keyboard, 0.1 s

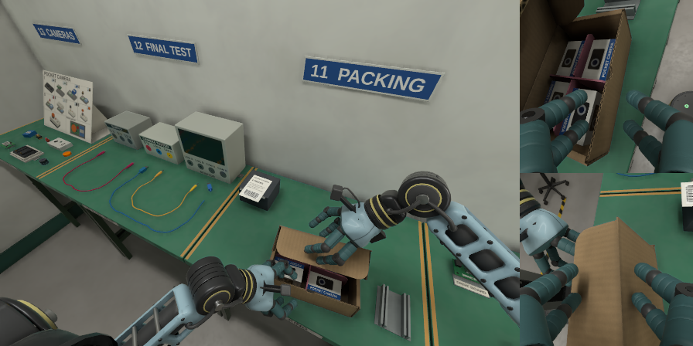R 128 433 257, -62 78 7, 31 16 94, 57, tips 18 -37 131, 19 37 131, -19 37 131, -19 -37 131. L 61 543 197, 66 72 23, -8 37 -92, 39, tips 19 28 131, 19 -27 131, -19 -28 131, -19 27 131. Base. Camera 635, 0 67 74, 100 0 0

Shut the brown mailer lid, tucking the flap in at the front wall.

R> middle 0 1 0
